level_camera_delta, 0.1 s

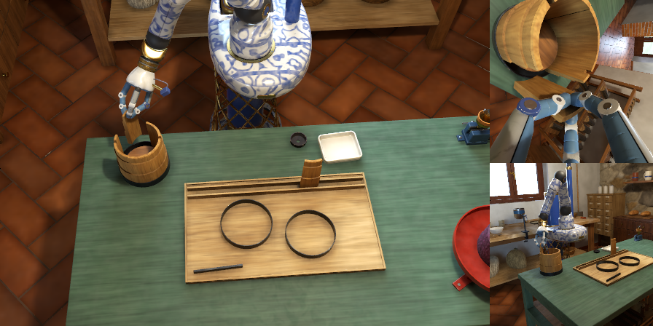R -352 1256 993, -40 70 -59, -76 -62 -22, 3, tips 0 -8 145, 6 1 145, -13 7 146. Base. Camera 1442, 0 84 54, 100 0 0

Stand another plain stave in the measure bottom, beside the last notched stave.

R487509479500519501501t500513492i481491485m521488487 B500500500
